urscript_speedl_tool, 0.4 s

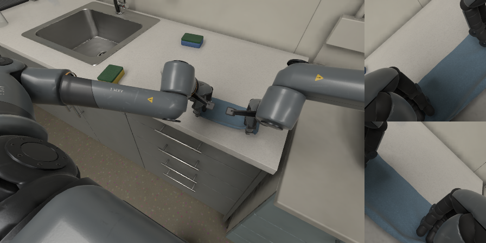R 209 474 356, 0 100 0, 31 0 95, 15, tips 16 29 124, 25 61 125, 6 61 124, -13 40 67. L 61 473 424, 0 100 0, -55 0 -84, 13, tips 16 -30 124, 25 -60 125, 6 -61 125, -13 -40 67. Camera 490, 0 79 62, 100 0 0

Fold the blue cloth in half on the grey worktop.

speedl(in_tool([0.000, 0.000, -0.003, 0.00, 0.00, 0.00]), a=5) # right
rq_move(255) # right
set_thumb([0.001, 0.016, 0.000]) # right
set_index([-0.001, -0.014, 0.000]) # right
set_middle([0.000, -0.015, 0.000]) # right
set_ring([0.000, 0.000, 0.000]) # right
speedl(in_tool([0.001, 0.001, 0.002, -0.02, 0.00, 0.00]), a=5) # left
rq_move(255) # left
set_thumb([0.000, -0.012, 0.001]) # left
set_index([-0.002, 0.020, -0.001]) # left
set_middle([0.000, 0.015, 0.000]) # left
set_ring([0.000, 0.000, 0.000]) # left
